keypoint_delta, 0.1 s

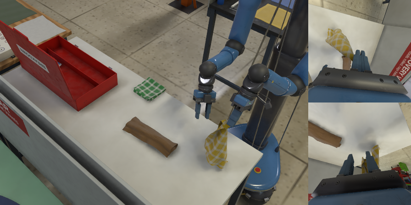R 256 1144 1015, -5 87 -49, 98 13 14, 38. L 336 989 842, -36 85 -39, -57 -52 -63, 3. Base. Camera 1305, 2 72 69, 100 -3 0

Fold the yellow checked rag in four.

R499522490511489481503483476 L500500500498498497503502503 B500500500
